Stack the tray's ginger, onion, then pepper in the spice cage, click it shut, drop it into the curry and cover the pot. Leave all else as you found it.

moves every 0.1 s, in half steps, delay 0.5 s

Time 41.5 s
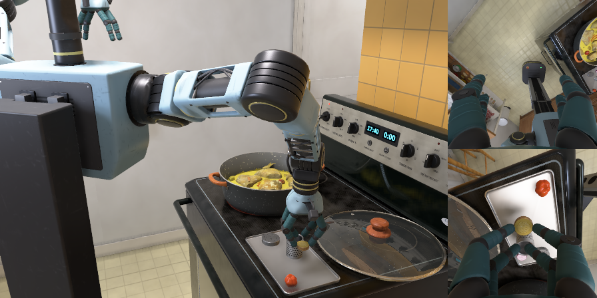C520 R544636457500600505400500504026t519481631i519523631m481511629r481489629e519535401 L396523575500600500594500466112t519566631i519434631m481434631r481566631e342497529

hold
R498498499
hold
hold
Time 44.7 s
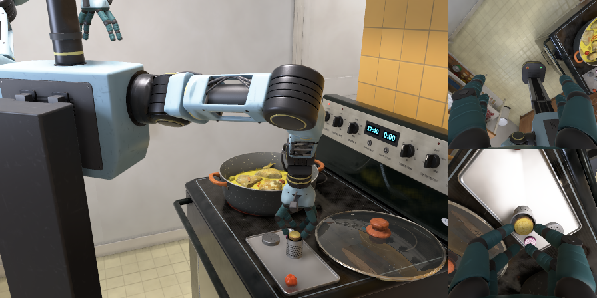C520 R544641469502600505405500531032t519478631i519526631m481514629r481486629e526540408 L396523575500600500594500466112t519566631i519434631m481434631r481566631e342497529

R500486513502512499500
R500474529505528496500
R502476556510550493500
R503488574514564490500
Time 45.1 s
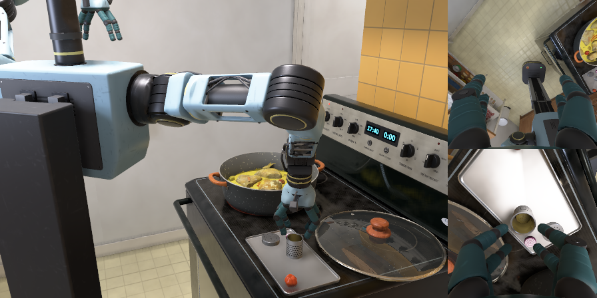C520 R544641469502600505405500531043t519471631i519530631m481528631r481472631e526540408 L396523575500600500594500466112t519566631i519434631m481434631r481566631e342497529

R504498580514566490500
R504500572514558492500
R501500548511538495500
hold
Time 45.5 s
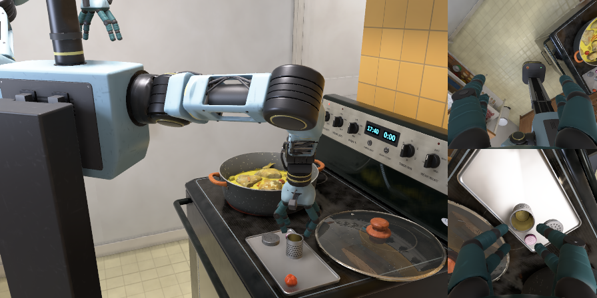C520 R544639472503600506408500539042t519471631i519529631m481528631r481472631e526541408 L396523575500600500594500466112t519566631i519434631m481434631r481566631e342497529

R498498507
hold
hold
hold
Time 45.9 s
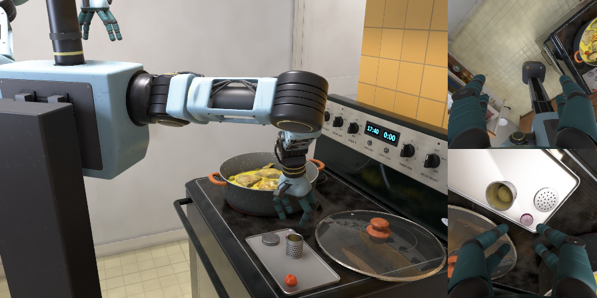C520 R545638485511599511427501568042t519471631i519529631m481528631r481472631e530544414 L396523576500600500594500466112t519566631i519434631m481434631r481566631e342497529

R504504499500516500500
R508510498500530500500
R508528498500528500500
R503546497
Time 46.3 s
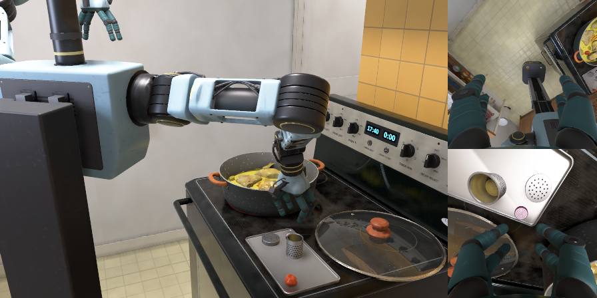C520 R545638486512598512431500572042t519471631i519529631m481528631r481472631e531545414 L396523575500600500594500466112t519566631i519434631m481434631r481566631e342497529

R499562498
R498570499499502498500
R498562499
R498548499
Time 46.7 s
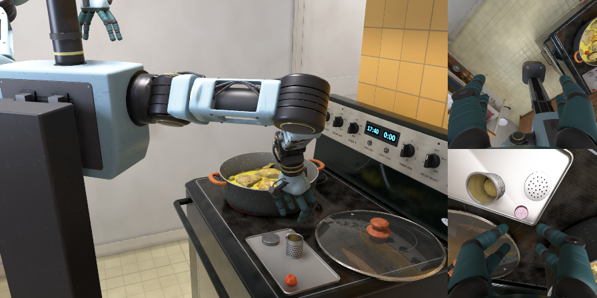C520 R546640487514598511439500579042t519471631i519529631m481528631r481472631e531545416 L396523575500600500594500466112t519566631i519434631m481434631r481566631e342497529

R498528499500500500500
hold
hold
hold
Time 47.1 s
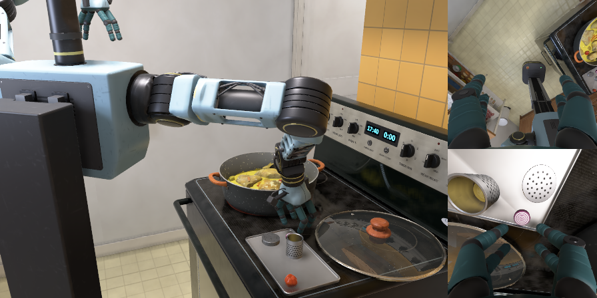C520 R547650486514598510441500581042t519471631i519529631m481528631r481472631e534549421 L396523575500600500594500466112t519566631i519434631m481434631r481566631e342497529

Rt500501500
hold
Rt500512500i500488500m500488500r500512500
hold
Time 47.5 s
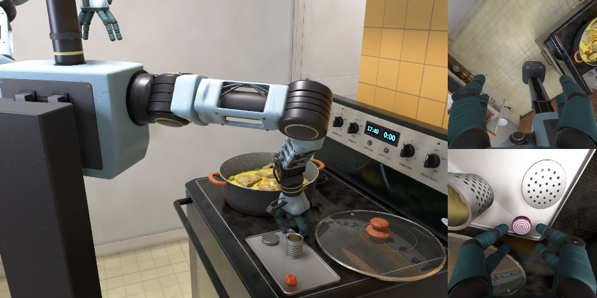C520 R547654487514599510441500581042t519470631i519529631m481528631r481472631e535550423 L396523575500600500594500466112t519566631i519434631m481434631r481566631e342497529

Rt500512500m500489500r500511500
Rt500505500i500495500
Rt500503499i500495499m500497499r500503499
Rt500504498i500493498m500496498r500504498
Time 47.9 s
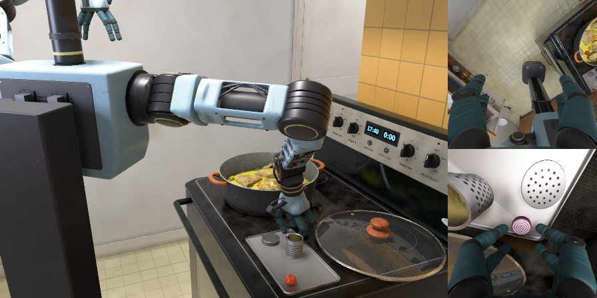C520 R547654487514599510441500581041t518471631i519528631m481527631r481473631e535550423 L396523575500600500594500466112t519566631i519434631m481434631r481566631e342497529

hold
Rt500506499i500491498m500495499r500505499
hold
hold
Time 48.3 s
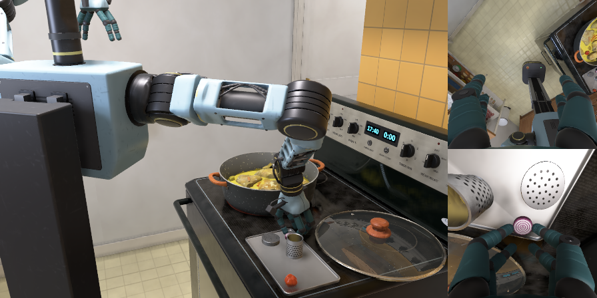C520 R546654487514599510441500581027t518479632i519523632m481517631r481483631e535550423 L395523575500600500594500466112t519566631i519434631m481434631r481566631e342497529

hold
hold
R499500498
R499496498
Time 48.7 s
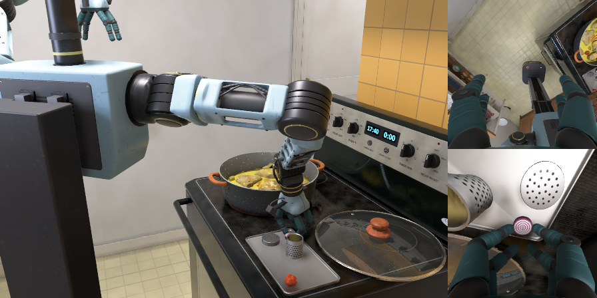C520 R546654487513599510441500581026t518480631i519522631m481512630r481488630e535550423 L396523575500600500594500466112t519566631i519434631m481434631r481566631e342497529

R499490498
R499484498
R499474498
R498466499
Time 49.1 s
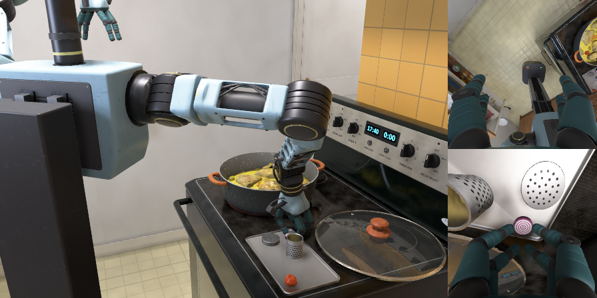C520 R546654487514599510441500581026t518480631i519523631m481511629r481489629e535550423 L396523575500600500594500466112t519566631i519434631m481434631r481566631e342497529

R498448499
R496432495e484484461
R497420476
R495422454
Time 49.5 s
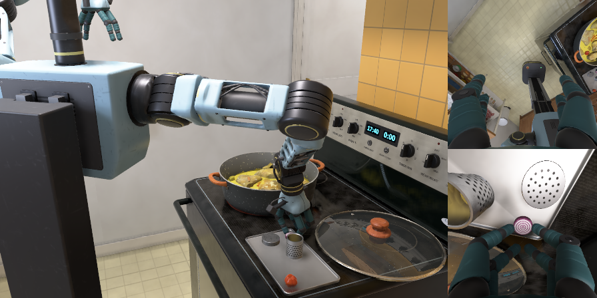C520 R547652486514599510441500581025t518480631i519522631m481510629r481490629e534549422 L396523575500600500594500466112t519566631i519434631m481434631r481566631e342497529

R491444426
R490468409
R491488411
R493496427
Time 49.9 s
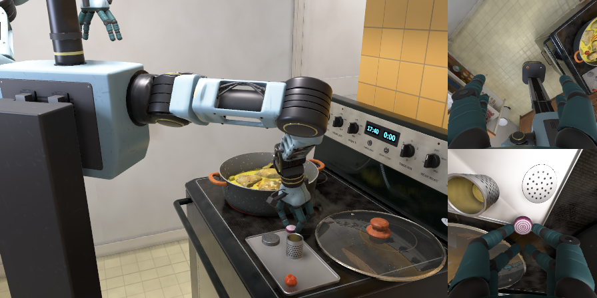C520 R547644486514598510441500581025t518480631i519522631m481510629r481490629e532546416 L396523575500600500594500466112t519566631i519434631m481434631r481566631e342497529

R495498454
hold
hold
hold
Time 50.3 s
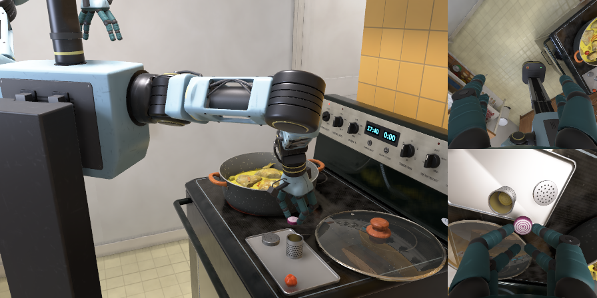C520 R546635473514598511441500581025t518480631i519522631m481510629r481490629e524540404 L396523575500600500594500466112t519566631i519434631m481434631r481566631e342497529

hold
hold
R499512496
R499524496
